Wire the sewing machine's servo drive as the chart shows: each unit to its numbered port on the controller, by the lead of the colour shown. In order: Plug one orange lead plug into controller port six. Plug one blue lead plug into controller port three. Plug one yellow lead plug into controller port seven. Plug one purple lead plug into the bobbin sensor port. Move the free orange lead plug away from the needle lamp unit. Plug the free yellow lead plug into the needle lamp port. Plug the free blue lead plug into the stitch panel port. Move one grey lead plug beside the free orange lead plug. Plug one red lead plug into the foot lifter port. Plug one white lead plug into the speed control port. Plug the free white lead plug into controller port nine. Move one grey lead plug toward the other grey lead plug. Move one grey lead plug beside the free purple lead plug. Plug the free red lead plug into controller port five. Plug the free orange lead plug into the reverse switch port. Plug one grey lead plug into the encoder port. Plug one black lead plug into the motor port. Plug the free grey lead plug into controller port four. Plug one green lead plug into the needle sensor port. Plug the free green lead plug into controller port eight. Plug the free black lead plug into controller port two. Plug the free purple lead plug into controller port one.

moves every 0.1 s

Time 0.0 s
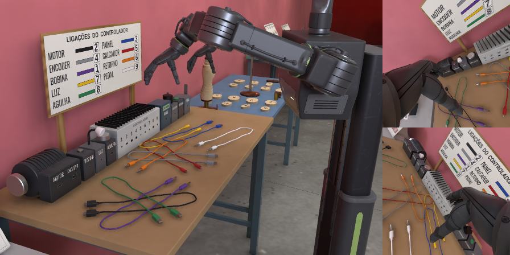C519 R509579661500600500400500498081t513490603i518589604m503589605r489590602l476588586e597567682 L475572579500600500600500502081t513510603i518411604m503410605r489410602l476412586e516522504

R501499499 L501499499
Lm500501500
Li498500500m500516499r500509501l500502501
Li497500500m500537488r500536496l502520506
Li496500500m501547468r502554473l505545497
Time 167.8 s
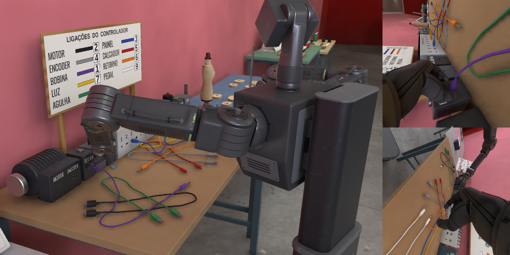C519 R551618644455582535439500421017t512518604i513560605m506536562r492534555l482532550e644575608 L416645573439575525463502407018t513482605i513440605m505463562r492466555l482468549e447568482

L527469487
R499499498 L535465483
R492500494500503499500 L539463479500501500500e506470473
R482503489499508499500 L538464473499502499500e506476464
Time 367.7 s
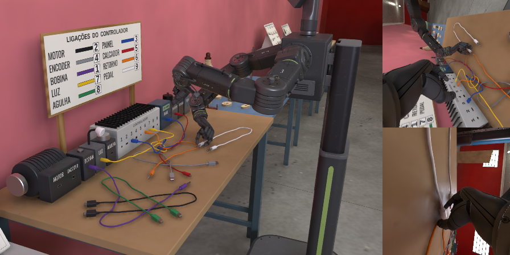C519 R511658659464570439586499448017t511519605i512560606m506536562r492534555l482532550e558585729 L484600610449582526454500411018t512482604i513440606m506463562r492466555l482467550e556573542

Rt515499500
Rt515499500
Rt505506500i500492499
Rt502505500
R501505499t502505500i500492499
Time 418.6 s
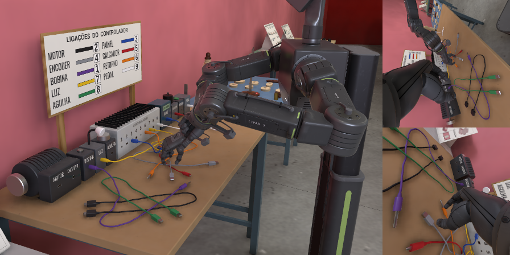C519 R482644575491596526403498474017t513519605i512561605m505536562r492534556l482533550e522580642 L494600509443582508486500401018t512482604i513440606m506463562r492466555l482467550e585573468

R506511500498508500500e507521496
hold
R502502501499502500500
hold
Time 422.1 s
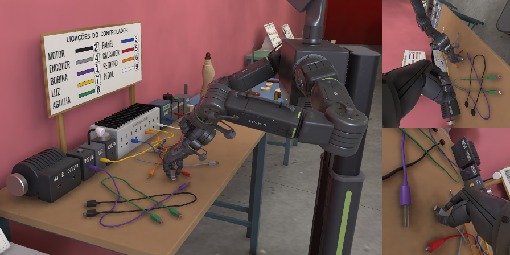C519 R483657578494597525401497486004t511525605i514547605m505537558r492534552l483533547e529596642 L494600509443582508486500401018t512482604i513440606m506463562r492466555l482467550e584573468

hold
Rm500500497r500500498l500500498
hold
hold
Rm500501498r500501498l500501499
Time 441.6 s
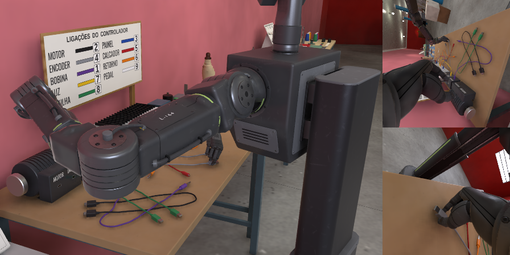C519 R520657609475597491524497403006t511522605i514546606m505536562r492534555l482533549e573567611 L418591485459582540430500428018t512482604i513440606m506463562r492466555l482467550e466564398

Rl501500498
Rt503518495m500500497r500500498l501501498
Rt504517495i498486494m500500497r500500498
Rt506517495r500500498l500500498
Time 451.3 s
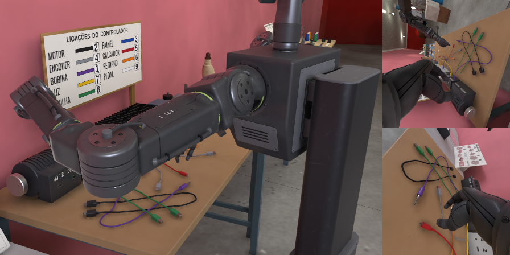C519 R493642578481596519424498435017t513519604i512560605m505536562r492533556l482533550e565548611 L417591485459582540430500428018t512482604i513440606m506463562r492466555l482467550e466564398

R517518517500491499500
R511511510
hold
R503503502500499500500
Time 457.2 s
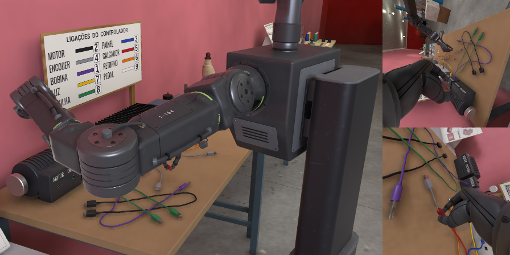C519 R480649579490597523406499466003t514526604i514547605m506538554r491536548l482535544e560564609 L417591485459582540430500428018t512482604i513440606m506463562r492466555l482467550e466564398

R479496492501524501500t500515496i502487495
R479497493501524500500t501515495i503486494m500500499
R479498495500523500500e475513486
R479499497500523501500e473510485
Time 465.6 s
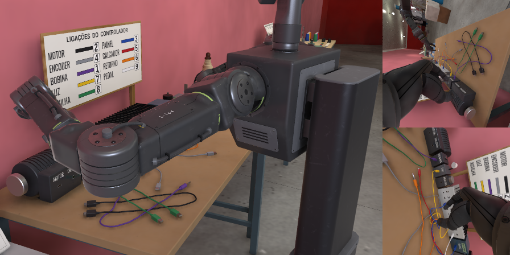C519 R490614604497590544400499494014t512521604i513558605m506536562r492534555l482533550e579546613 L417591485459582540430500428018t512482604i513440606m506463562r492466555l482467550e466564398

R542479520503477500500
R542479519503477500500
R541479519504477501500e564503488
R541479520504477501500e561510484 Le499500501
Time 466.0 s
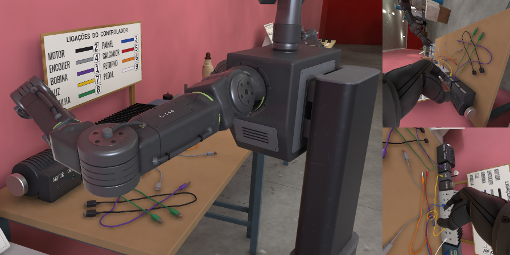C519 R503607610485588545405500469014t512521604i513558605m506536562r492534555l482533550e601544611 L418591485459582540430500428018t512482604i513440606m506463562r492466555l482467550e466563398

R541480521504477502500
R541479521504477502500
R541478521503478503500
R541478521503477503500
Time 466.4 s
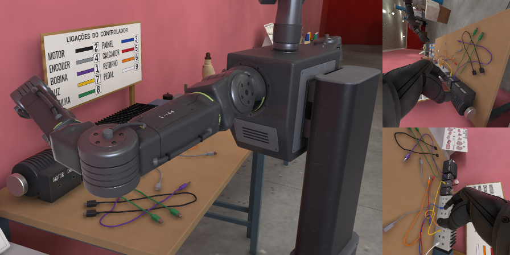C519 R516601617472586544416501446014t512521604i513558605m506536562r492534555l482533550e619549605 L418591485459582540430500428018t512482604i513440606m506463562r492466555l482467550e466564398

R541479521503477503500
R540479520503477503500
R539479519502478503500
R533481516502481503500
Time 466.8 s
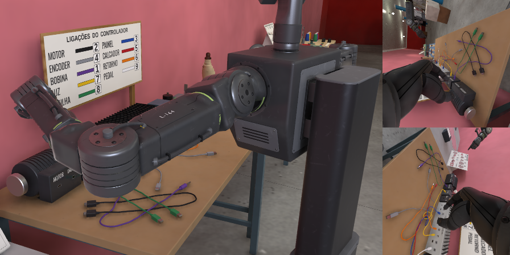C519 R528594624459583538432501426014t512521604i513558605m506536562r492534555l482533550e629553599 L418591485459582540430500428018t512482604i513440606m506463562r492466555l482467550e466564398

R526485513501485502500
R516491508501490502500
hold
hold
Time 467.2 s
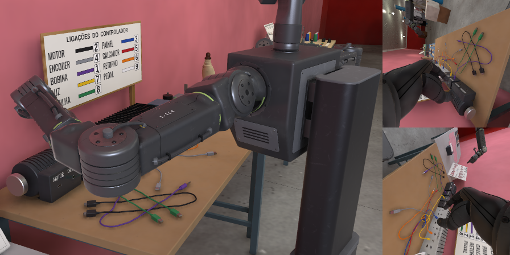C519 R535590627452582533443500418014t512521604i513558605m506536562r492534555l482533550e631554597 L418591485459582540430500428018t512482604i513440606m506463562r492466555l482467550e466564398

R502499500
hold
hold
B500499500
B501495501
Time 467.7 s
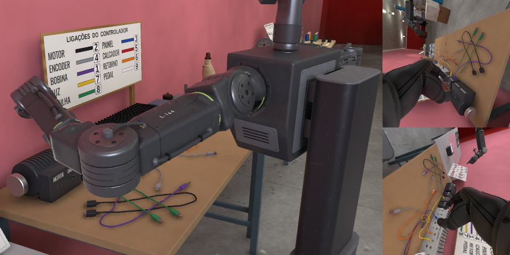C519 R535590627452582533444500417014t512521604i513558605m506536562r492534555l482533550e631554597 L418591485459582540430500428018t512482604i513440606m506463562r492466555l482467550e466564398

B502489503
B504483504
B505477505
B506471506
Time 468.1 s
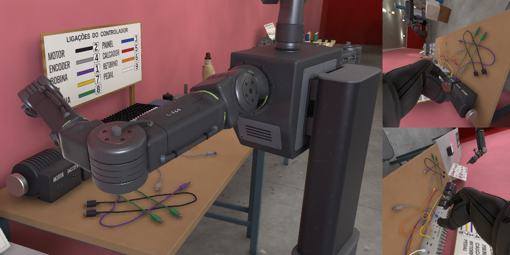C519 R536590633452582532444500417014t512521604i513558605m506536562r492534555l482533550e633554604 L421591489458582540431500428018t512482604i513440606m506463562r492466555l482467550e470563403

B506466507
B508461508
B509457510
B510452511
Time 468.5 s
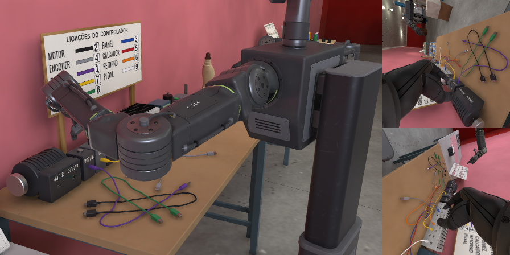C519 R541590647451582531446500416014t512521604i513558605m506536562r492534555l482533550e637554620 L428591500457582539433500426018t512482604i513440606m506463562r492466555l482467550e480564416

B511447511
B512443512
R502500501500500500500 B513440513
B513437514
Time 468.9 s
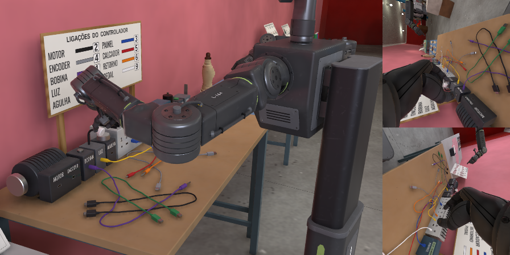C519 R546590668450582529450500414014t512521604i513558605m506536562r492534555l482533550e643554645 L439591517456582537435500424018t512482604i513440606m506463562r492466555l482467550e494564435

B514434514
B514432515
B515431516
B515429516
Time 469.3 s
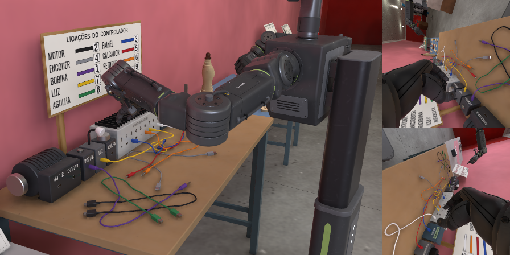C519 R551590693449582527453500411014t512521604i513558605m506536562r492534555l482533550e650554674 L451591538454582535439500421018t512482604i513440606m506463562r492466555l482467550e509564458

B515428515
B515428515
B515428516
B515428516
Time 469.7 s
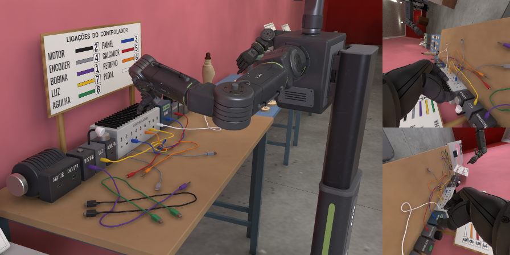C519 R556590720448582525458500409014t512521604i513558605m506536562r492534555l482533550e655554706 L463591561453582533443500418018t512482604i513440606m506463562r492466555l482467550e525564483

B515430515
B515432515
B514434515
B513436514
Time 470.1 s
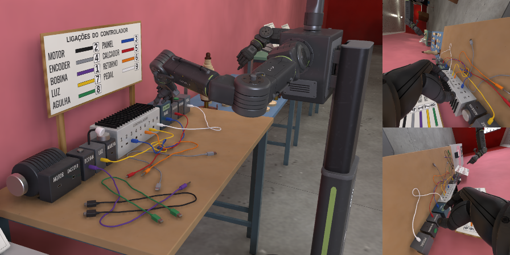C519 R558590744447582522461500408014t512521604i513558605m506536562r492534555l482533550e658554737 L472591581452582531446500416018t512482604i513440606m506463562r492466555l482467550e538564508

B513439513
B512442513
B511446512
B510451511
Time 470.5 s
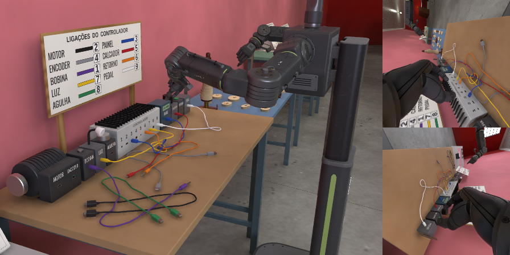C519 R560590769446582520465500406014t512521604i513558605m506536562r492534555l482533550e661554763 L481591602450582528450500414018t512482604i513440606m506463562r492466555l482467550e549564530

B510455509
B509460509
B507465508
B506470507
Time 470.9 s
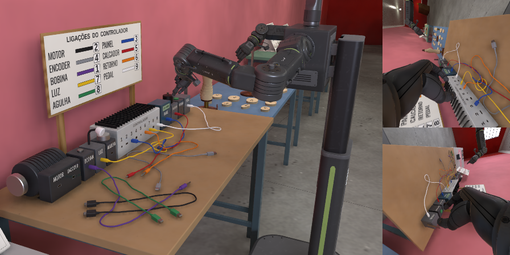C519 R561590783445582519468500405014t512521604i513558605m506536562r492534555l482533550e661554781 L486591615450582527452499412018t512482604i513440606m506463562r492466555l482467550e556564545

B505476505
B504482504
B502487502
B501493501
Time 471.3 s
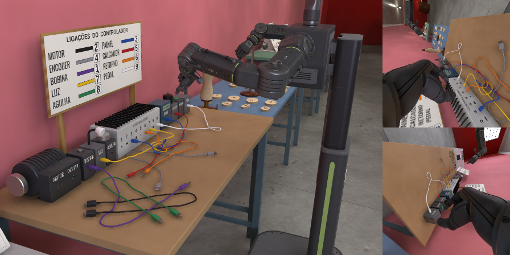C519 R561590792445582518469500405014t512521604i513558605m506536562r492534555l482533550e661554790 L488591623449582527453500412018t512482604i513440606m506463562r492466555l482467550e559564553

hold
hold
hold
hold
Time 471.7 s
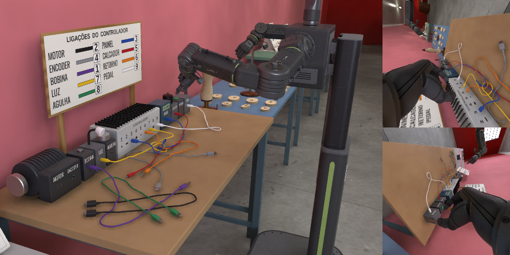C519 R561590792445582518469500405014t512521604i513558605m506536562r492534555l482533550e662554790 L489591623449582527453500412018t512482604i513440606m506463562r492466555l482467550e560564553

hold
hold
hold
hold
R501500499 L501500499
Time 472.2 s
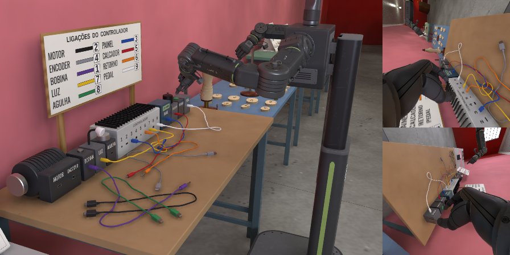C519 R561590792445582518469500405014t512521604i513558605m506536562r492534555l482533550e662554790 L489591623449582527453500412018t512482604i513440606m506463562r492466555l482467550e560564553

R501504499e499505500 L501505499e500504500
R501513500e499513500 L501513500e500513500
R501522500e499520500 L501522500e500521500
R501529500e500524500 L501528500e500525500
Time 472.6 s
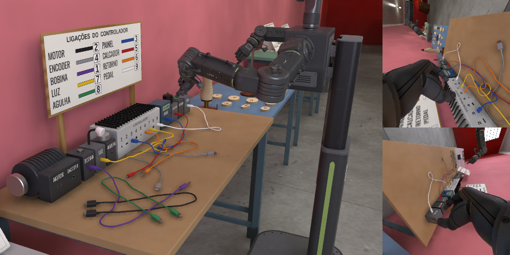C519 R561595792445582518469500405014t512521604i513558605m506536562r492534555l482533550e661557790 L489596623449582527453500412018t512482604i513440606m506463562r492466555l482467550e560567553

R501530499e500525500 L501530499e500526500
R501528499e500526500 L501528499e500526500
R501521499e499526500 L501521499e499524500
Re499519500 Le499517500
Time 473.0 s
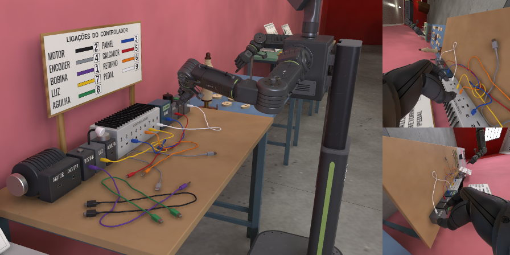C519 R561603792445582518469500405014t512521604i513558605m506536562r492534555l482533550e662565790 L488604623449582527453500412018t512482604i513440606m506463562r492466555l482467550e560576553

R501504500
hold
hold
L501501499
L499503497500497500500
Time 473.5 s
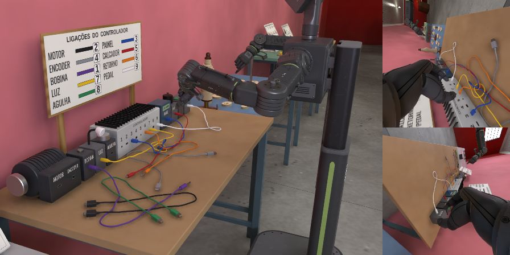C519 R561604792445582518469500405014t512521604i513558605m506536562r492534555l482533550e662568790 L488605623449582527453500412018t512482604i513440606m506463562r492466555l482467550e559578553

L495506494501492501500
L490511490501486502500
L486515486501482502500
L484518484501479503500
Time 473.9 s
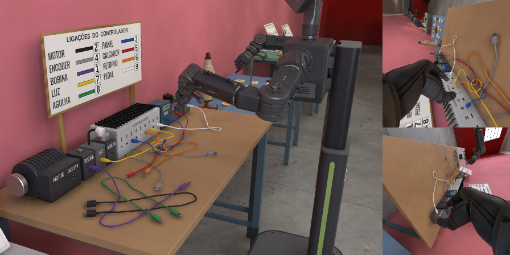C519 R561605792445582518469500405014t512521604i513558605m506536562r492534555l482533550e661568790 L486607621446581522462500407018t512482604i513440606m506463562r492466555l482467550e562582553

L483519483501477503500
L482519483501476503500
L482519482501476503500e509506498
L481519482500476503500e506502498
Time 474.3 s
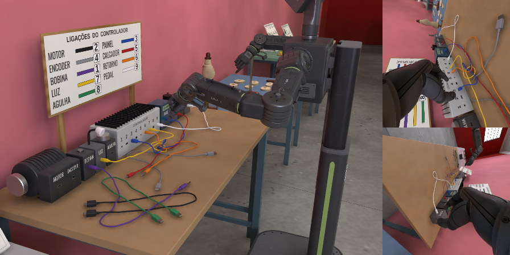C519 R561605792445582518469500405014t512521604i513558605m506536562r492534555l482533550e661568790 L480614615440580508487501401018t512482604i513440606m506463562r492466555l482467550e565587553

L481519482500476503500e504500498
L481519483500476503500
L481519483500476504500
L481520483499476504500
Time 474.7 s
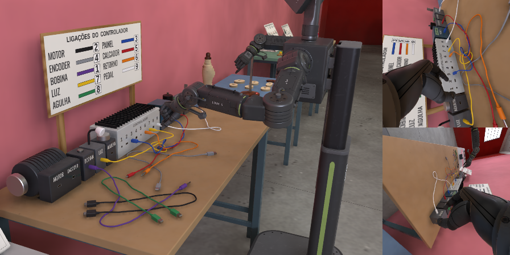C519 R561605792445582518469500405014t512521604i513558605m506536562r492534555l482533550e661568790 L472621608438578490517501401018t512482604i513440606m506463562r492466555l482467550e566587553

L481519483499476504500
L481519483499477504500
L481518483499477503500
L480519483499477503500
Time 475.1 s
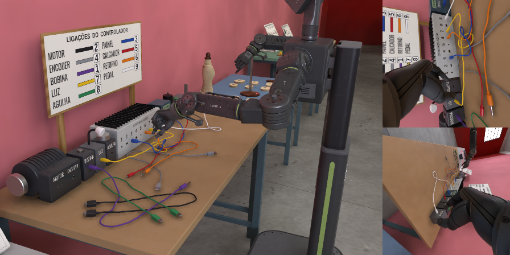C519 R561605792445582518469500405014t512521604i513558605m506536562r492534555l482533550e661568790 L466628601440575473542501409018t512482604i513440606m506463562r492466555l482467550e564589554

L480519483499476503500
L479520483498476504500
L477522482498476504500
L473528478498478503500
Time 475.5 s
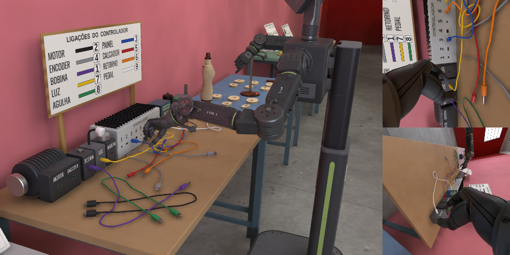C519 R561605792445582518469500405014t512521604i513558605m506536562r492534555l482533550e661568790 L460633596446573458562501422018t512482604i513440606m506463562r492466555l482467550e562601561

L471533475498479502500
L474532478498484502500
L480526483498488501500
L488516489499493501500
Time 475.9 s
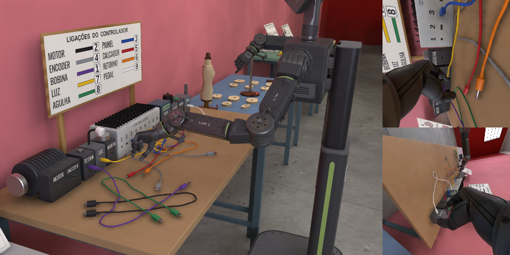C519 R561605792445582518469500405014t512521604i513558605m506536562r492534555l482533550e662568790 L451644588455572446578502437018t512482604i513440606m506463562r492466555l482467550e557611570

L494508493
L497503496500498501500
L499502498
hold
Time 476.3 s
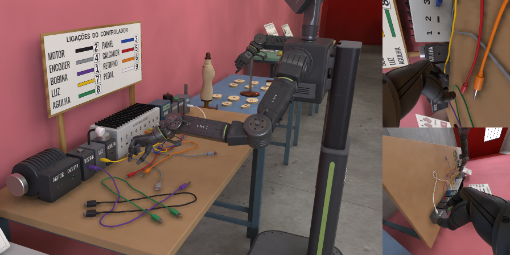C519 R561605792445582518469500405014t512521604i513558605m506536562r492534555l482533550e662568790 L448647585458571444581502441018t512482604i513440606m506463562r492466555l482467550e556612572

hold
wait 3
L500499499
hold
hold
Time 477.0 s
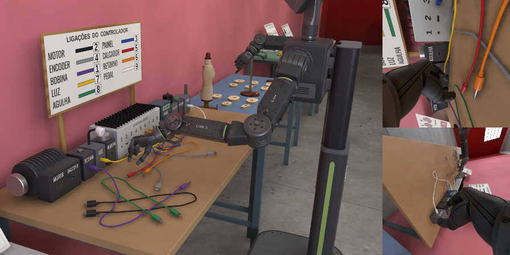C519 R561605792445582518469500405014t512521604i513558605m506536562r492534555l482533550e662568790 L448647585458571444581502441018t512482604i513440606m506463562r492466555l482467550e556612573

hold
L499506495
L498512491499499500500
L497519488
L496522488
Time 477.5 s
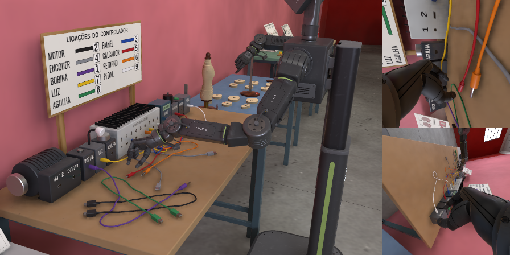C519 R561605792445582518469500405014t512521604i513558605m506536562r492534555l482533550e662568790 L447650583458571443581501442018t512482604i513440606m506463562r492466555l482467550e555613573

L497522491
L498520494
L499514496
L500508498
